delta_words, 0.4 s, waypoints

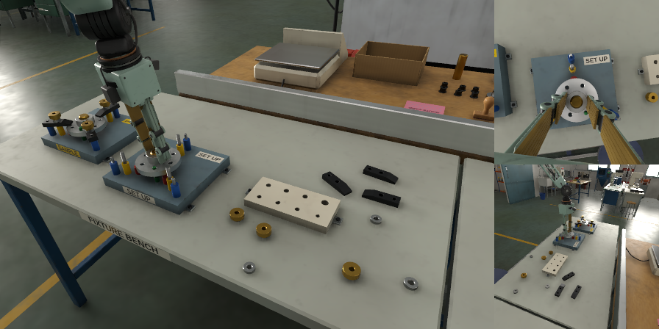R -262 477 753, 9 99 8, 71 0 -70, 52. Base. Camera 579, -3 58 81, 100 5 0

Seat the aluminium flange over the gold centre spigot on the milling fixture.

R left 1 down 6 tipaway 0 close 10 B500500500
